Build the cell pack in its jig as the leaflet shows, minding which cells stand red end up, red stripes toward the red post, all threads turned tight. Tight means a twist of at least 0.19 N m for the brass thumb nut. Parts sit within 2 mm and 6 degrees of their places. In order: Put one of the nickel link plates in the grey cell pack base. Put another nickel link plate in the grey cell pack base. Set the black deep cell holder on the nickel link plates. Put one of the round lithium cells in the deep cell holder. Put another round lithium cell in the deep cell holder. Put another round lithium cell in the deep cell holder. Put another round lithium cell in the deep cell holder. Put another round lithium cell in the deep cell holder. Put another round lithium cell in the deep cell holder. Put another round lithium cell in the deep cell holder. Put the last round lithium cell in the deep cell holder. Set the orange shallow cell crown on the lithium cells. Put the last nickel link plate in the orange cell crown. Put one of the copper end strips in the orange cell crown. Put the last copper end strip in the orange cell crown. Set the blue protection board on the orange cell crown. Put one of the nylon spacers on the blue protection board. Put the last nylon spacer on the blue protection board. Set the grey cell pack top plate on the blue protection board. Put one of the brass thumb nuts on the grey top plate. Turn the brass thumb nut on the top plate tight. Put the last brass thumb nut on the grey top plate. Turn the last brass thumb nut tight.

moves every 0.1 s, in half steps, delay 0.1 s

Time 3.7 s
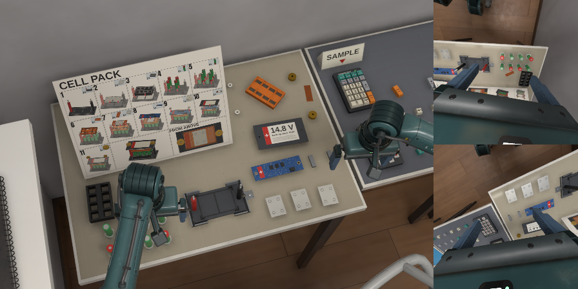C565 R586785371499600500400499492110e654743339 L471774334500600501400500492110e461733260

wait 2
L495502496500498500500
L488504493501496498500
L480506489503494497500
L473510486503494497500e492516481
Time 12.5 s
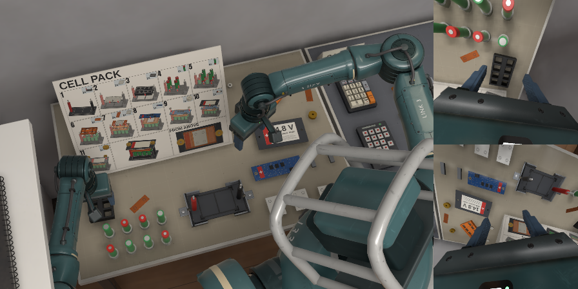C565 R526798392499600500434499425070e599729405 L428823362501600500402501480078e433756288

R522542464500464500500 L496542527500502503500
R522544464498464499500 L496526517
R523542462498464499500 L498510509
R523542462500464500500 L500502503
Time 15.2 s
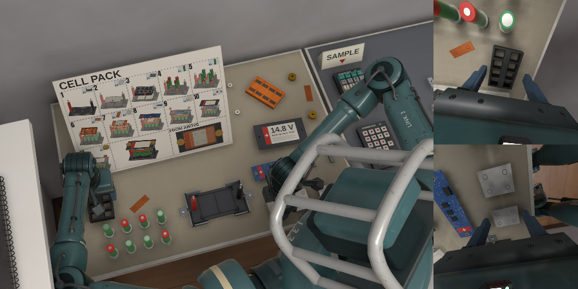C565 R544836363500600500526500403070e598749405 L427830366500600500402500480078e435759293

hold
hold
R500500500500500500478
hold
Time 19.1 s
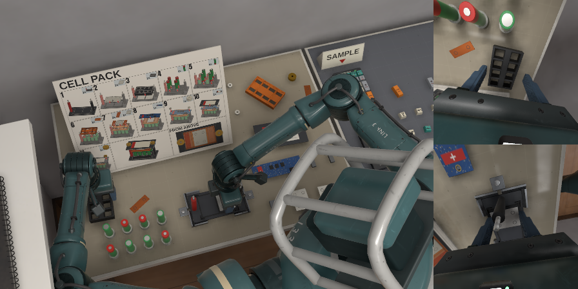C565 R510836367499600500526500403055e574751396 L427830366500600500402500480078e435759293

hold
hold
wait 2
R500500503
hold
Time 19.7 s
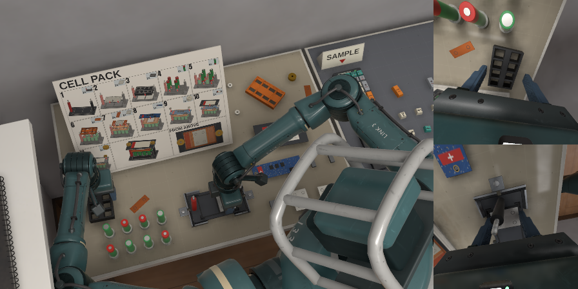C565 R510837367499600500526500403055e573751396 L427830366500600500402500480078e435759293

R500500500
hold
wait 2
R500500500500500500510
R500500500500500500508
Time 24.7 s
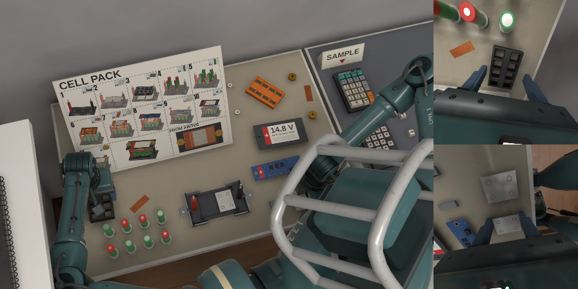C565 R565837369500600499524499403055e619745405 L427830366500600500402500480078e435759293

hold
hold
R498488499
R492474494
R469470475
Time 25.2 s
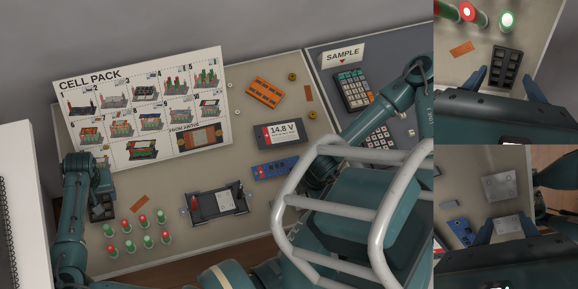C565 R564835368500600499524499403055e619744406 L427830366500600500402500480078e435759293

R445472453
R428476436500498500500
R417478430
R410480437
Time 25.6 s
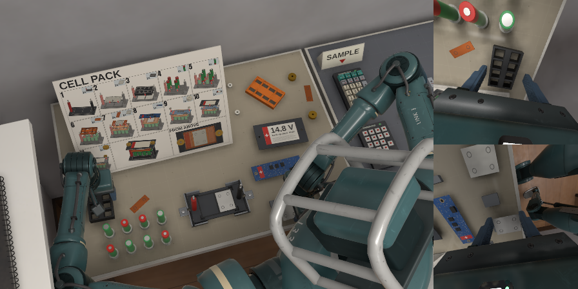C565 R550829356500600499525499403055e600746405 L427830366500600500402500480078e435759293

R405480449
R398478474
R395476500
R396476529
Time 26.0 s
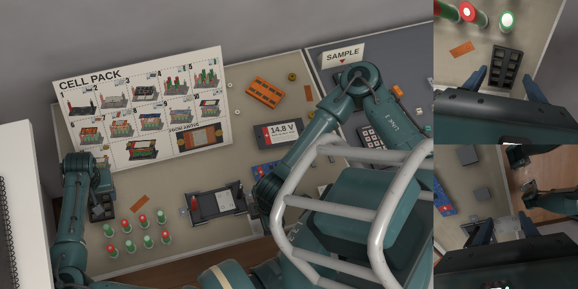C565 R528824349500600499525499403055e580746400 L427830366500600500402500480078e435759293

R403480550
R408494559
R414510562
R437542546
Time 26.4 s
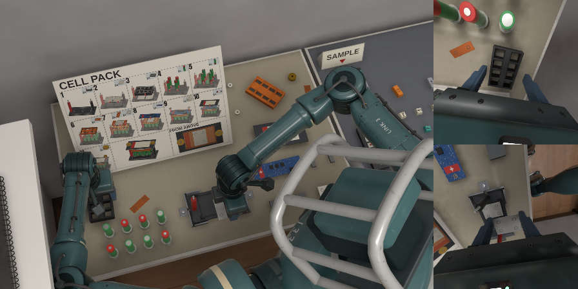C565 R508823361500600498525498403055e571746396 L427830366500600500402500480078e435759293

R459564531
R482560516
R495542506
R499520502
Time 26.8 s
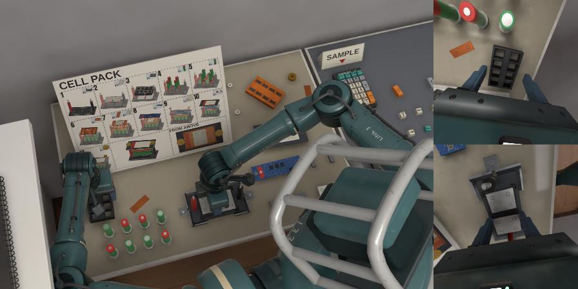C565 R502834365500600499525499403055e568753392 L427830366500600500402500480078e435759293

hold
hold
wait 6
R502504501500498500500
R503506500
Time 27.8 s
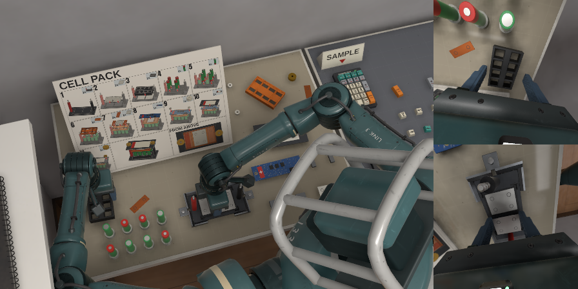C565 R502835365500600499525499403055e568753392 L427830366500600500402500480078e435759293

R501508498500498500500
R500506500
hold
hold
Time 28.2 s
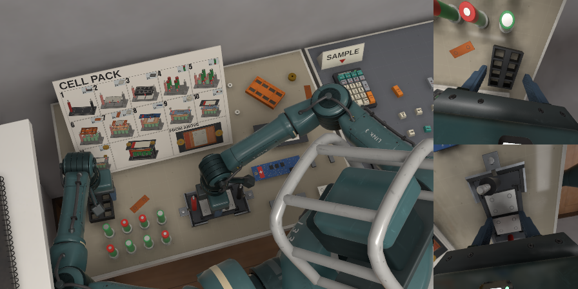C565 R503836365500600499526499404055e568754392 L427830366500600500402500480078e435759293

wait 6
R498500499500500500510
R498500499500500500508
hold
hold
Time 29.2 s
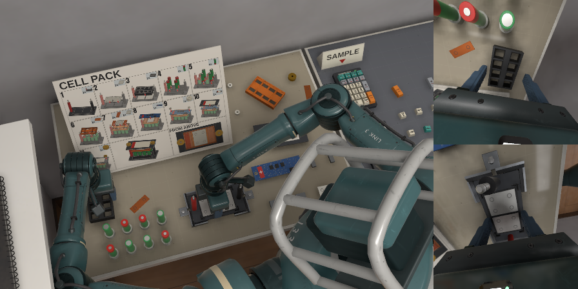C565 R502836365500600499526499403063e568754392 L427830366500600500402500480078e435759293

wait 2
R502488501 L503508503
R503476505500502500500 L503516505
R509466528500514500500 L503526505498498499500
R517464552500526500515 L503532503
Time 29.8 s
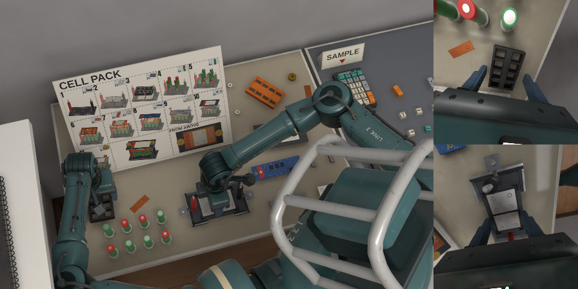C565 R503832367500600499522499403063e570751394 L427833367500600500402500480078e436761294

R523466570500534500500 L502526501
R527472578500536500500 L500516500
R531476579500536500500
R535474580501536498500 L500502500500500500482
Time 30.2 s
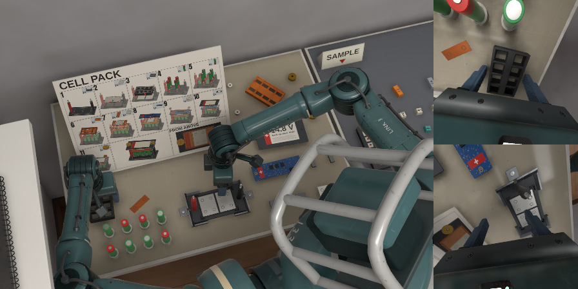C565 R509826383499600499496499400078e579747399 L428837367500600500402500479078e437763295

R542474578501536498500
R546476573500536500500
R549474570500538500500
R551474567500536500500 L500500500500500500494
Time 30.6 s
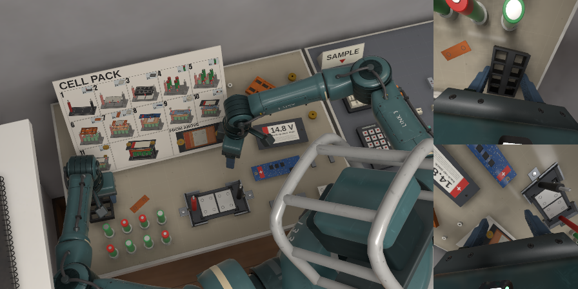C565 R518820400499600499469499405078e591744404 L428837367500600500402500479064e437763295

R554474567500536500500
R557476567501536498500
R556478561501536498500
R551478554500532500500
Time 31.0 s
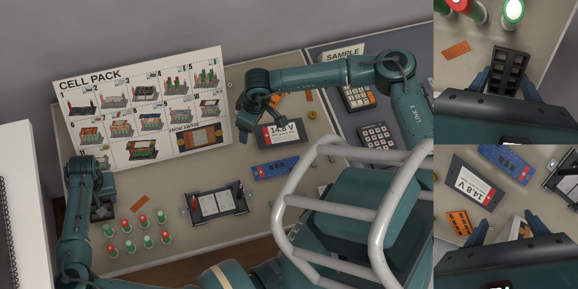C565 R530815414499600500445499417078e603740406 L428837367500600500402500479063e437763295

R538482542500524500500
R524490527501516498500e517486501
R513496513
hold
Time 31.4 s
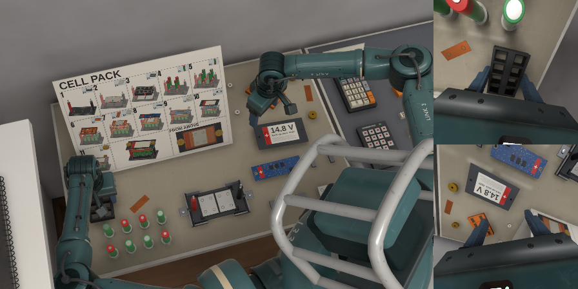C565 R536812420500600500434500425078e608738407 L428837367500600500402500479063e437763295

hold
hold
L503486500500502500500
L510472500500506500500e493482497
L533460507500518500500
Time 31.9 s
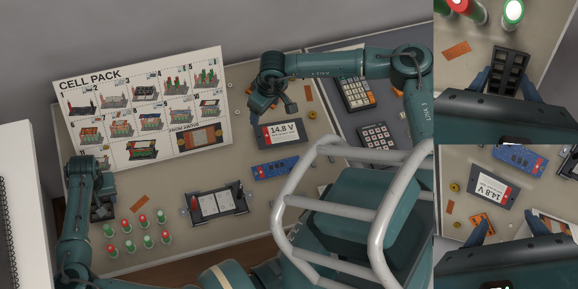C565 R536812420500600500435500424078e608738407 L428835367500600500402500481063e436761295

L558456511500530500500
L574456514500538500500
L578458515501538498500
L581460514498538499500
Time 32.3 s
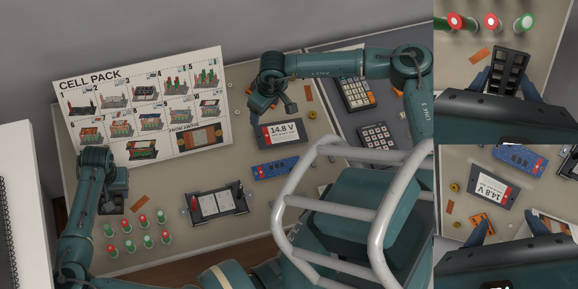C565 R536812420500600500435500424078e608738407 L441826369500600500400500503063e435759296

L584460514498540499500
L582462510500540500500
L583460506500538500500
L583458503498538499500e506486528
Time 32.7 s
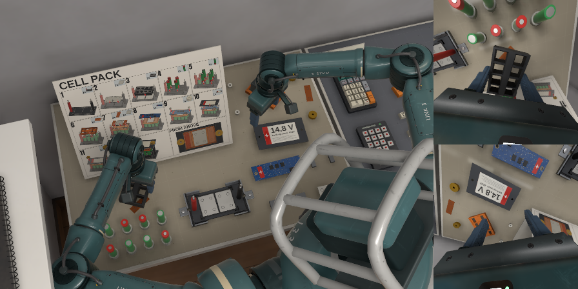C565 R536812420500600500435500424078e608738407 L459817372500600500405500532063e436757301

L582460500498540499500e508486532
L581460496500540500500e509488530
L582460492500540500500
L583460487498538499500
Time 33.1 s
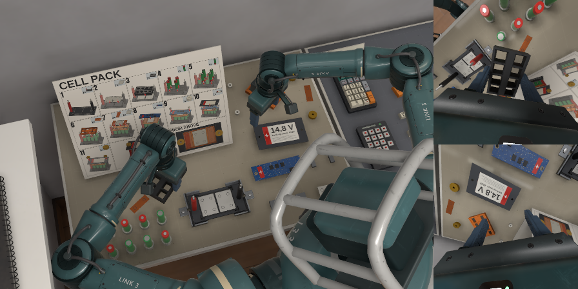C565 R536812420500600500435500424078e608738406 L477808371499600500419499559063e438755308

L582464484498538499500
L584472483500538500500
L584490483500538500500
L571524486498540499500
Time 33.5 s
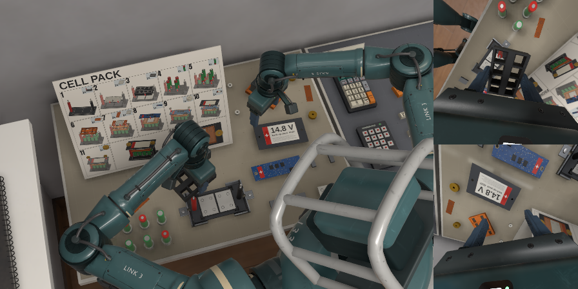C565 R536812420500600500435500424078e608738406 L495802368499600500439500579063e443754317

L553558489498540499500
L531580494498540499500
L513588497500536500500
L501590498500526500500
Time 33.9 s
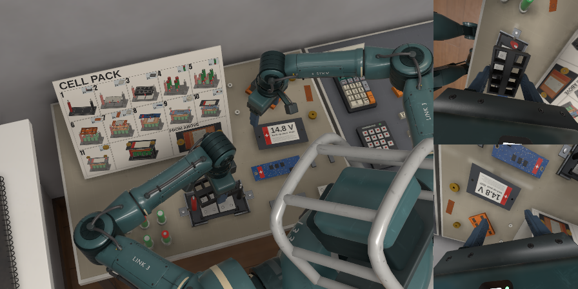C565 R536812420500600500435500424078e608738406 L504815366499600499465501594063e447761319

L501586498500514500500e508528494
L501566498
L500540500
L500518500
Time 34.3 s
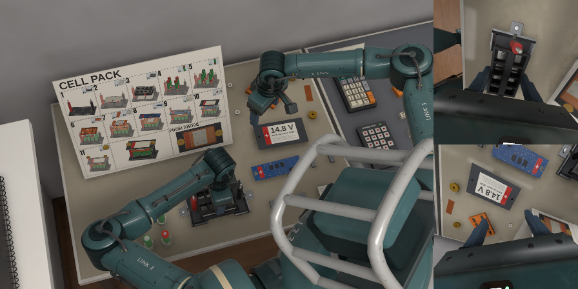C565 R536812420500600500435500424078e608738406 L505831366499600499474501597063e448767318

hold
hold
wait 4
L503504503
L506506505501500498500
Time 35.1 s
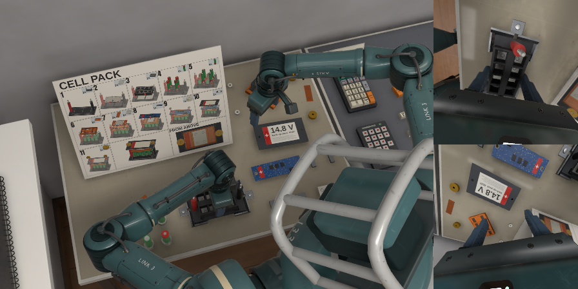C565 R536812420500600500435500424078e608738406 L505832366499600499474501597063e449767318

L505510504
L502514501
L500514500
L500510500
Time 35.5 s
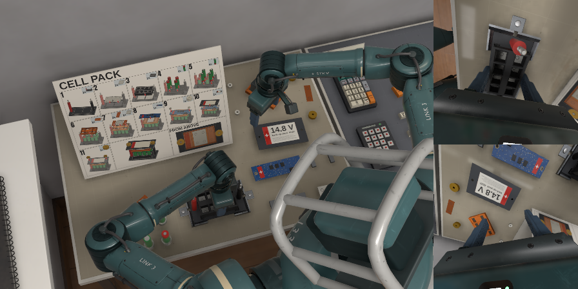C565 R536812420500600500435500424078e608738406 L506835367500600500474500597063e450768318

hold
hold
hold
L500502500500500500510
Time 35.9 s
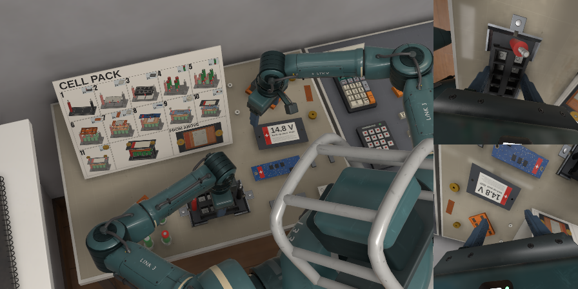C565 R536812420500600500435500424078e608738406 L506835367500600500474500597063e450768318

L500502500500500500509
hold
hold
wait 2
R503500500500508500500 L500486500
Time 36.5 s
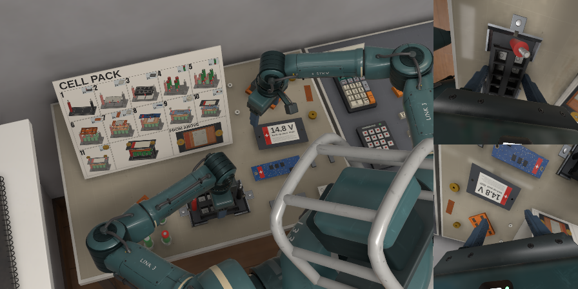C565 R536812420500600500435500424078e608738406 L506836367500600500474500597072e450769318

R506500502500518500500 L498470499
R510500503500528500500 L490446497500496500500
R513500503499534502500 L478430492498492499460
R513500503499536502500 L460438488500490500460
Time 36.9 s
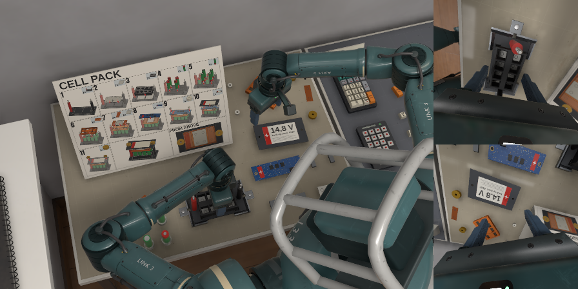C565 R538812421499600500422499438078e610738407 L503825366500600500471500596067e447764317

R513500503500536500500 L450462482500490500463
R512500502500536500500 L460484486500492500500
R513500503500538500500 L472494490
R515500504500536500500 L470498486498494499500
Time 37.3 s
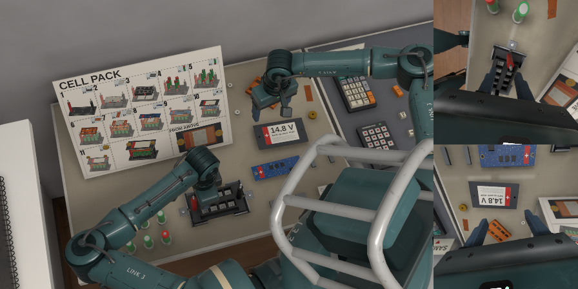C565 R541812421499600500408499462078e613738406 L495820363500600500466500594031e441760310

R515500504500536500500 L456498475498492499500
R513500503500536500500 L438498452500488500500
R513500503500538500500 L429496435500484500500
R513500503500538500500 L432496425500484500500
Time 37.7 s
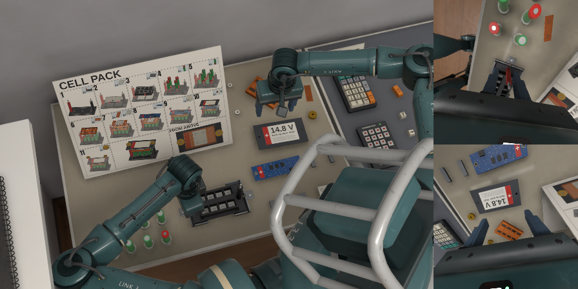C565 R544812422499600500401499489078e615738406 L482819354500600500458500591030e435757296

R512500502500536500500 L444496429501486498500
R513500503500536500500 L460498444498488499500
R513500503500536500500 L477498465498492499500
R513500506500536500500 L490498484
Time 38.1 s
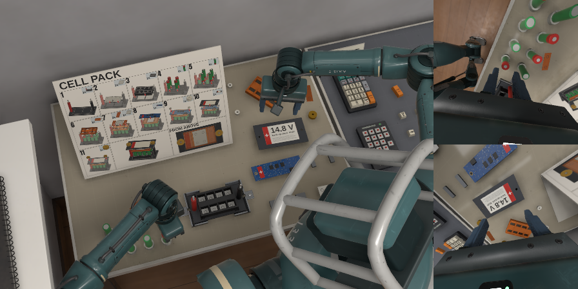C565 R547812423499600500401499516078e618738406 L473818342501600500450501587030e432753279

R512500504500534500500e511492499
R510500503500530500500
R507500501500522500500
hold
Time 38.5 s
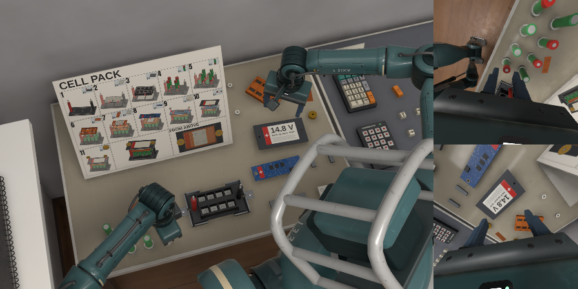C565 R549812424499600500407499538078e620737406 L473818341501600500450501587030e432753279

R503500500500502500500
hold
hold
hold
L499510502
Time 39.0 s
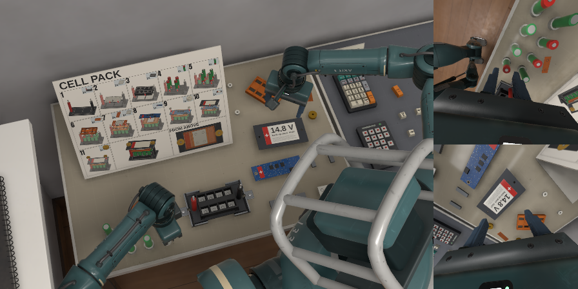C565 R549812424499600500408499539078e620737406 L473818341501600500450501587030e432753279

L496520502e500500503
L497530500
L499534502
L500530500
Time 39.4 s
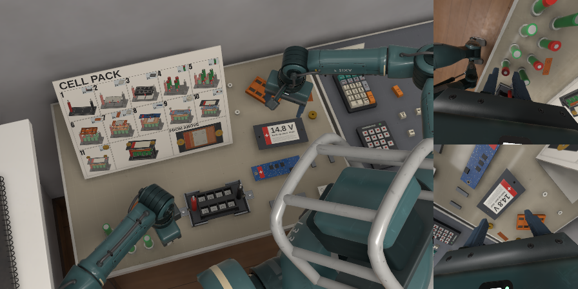C565 R549812424499600500408499539078e620737406 L473823341501600500450501587030e432754279

L500518500
L500508500
hold
hold
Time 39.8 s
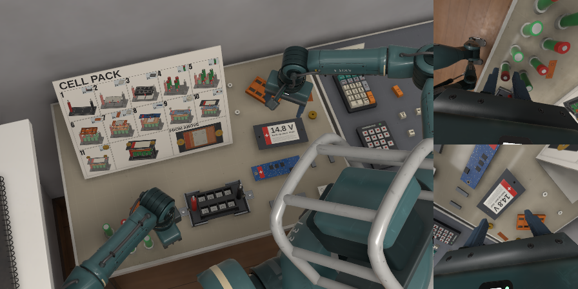C565 R549812424499600500408499538078e620737406 L473826341501600500450501587030e432755280

L500500500502500501480
hold
hold
hold
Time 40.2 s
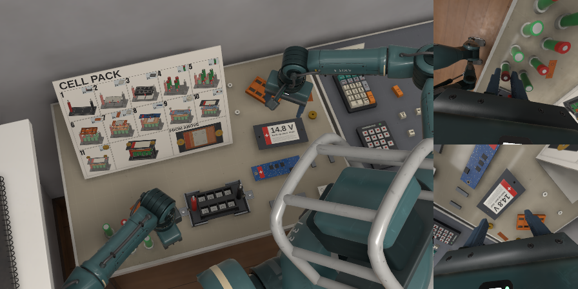C565 R549812424499600500408499538078e620737406 L473827341501600501450500587018e432755279

hold
hold
L500488500
L500474500
L509452505500502500500
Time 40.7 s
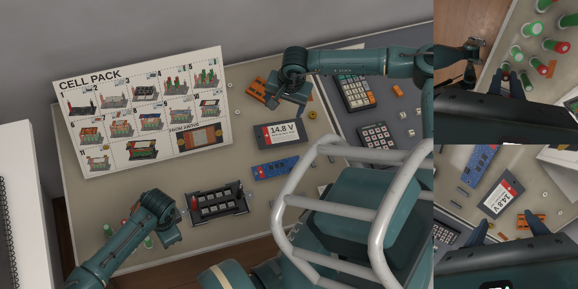C565 R549812424499600500408499538078e620737406 L473825341501600501450500587017e432754279

L522436510498506499500
L551442523500512500500
L578462535500514500500
L587474548500516500500e522512606
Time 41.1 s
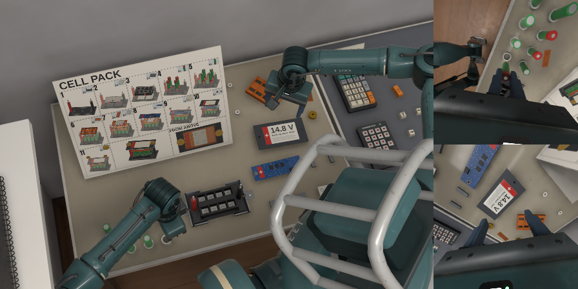C565 R549812424499600500408499538078e620737406 L480813345501600501455500589017e433754289

L584480561500516500500
L575482569500516500500
L569482574500514500500
L558482575501514498500
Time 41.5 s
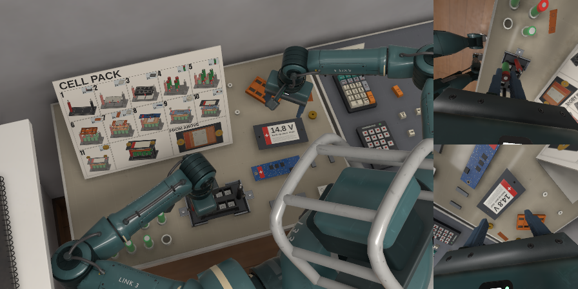C565 R549812424499600500408499538078e620737406 L498809358501600500466500594017e441756313

L548484568503512500500
L533490548502508501500
L519494531500506500500
L507496513
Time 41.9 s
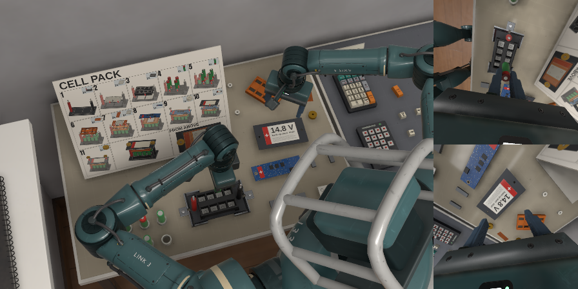C565 R549812424499600500408499538078e620737406 L507806370500600500473500596017e448756324

hold
hold
hold
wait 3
L498510499
